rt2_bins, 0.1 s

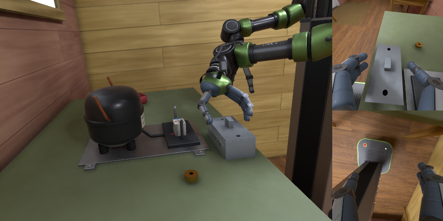R 160 -156 910, 0 0 -100, 26 -97 0, 126, tips 0 -75 146, 12 74 147, -12 74 147. L 351 216 930, -3 82 -57, 100 3 -2, 88, tips 0 54 145, 12 -52 147, -12 -52 147. Base. Camera 564 766 1154, -8 -94 -32, -99 11 -8

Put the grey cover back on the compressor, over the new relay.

0 128 128 128 128 128 128 0 128 128 128 128 128 128 128 128 128 128 127 123 128 128 128 76 128 128 128 128 128 128 128 128 128 128 128 128
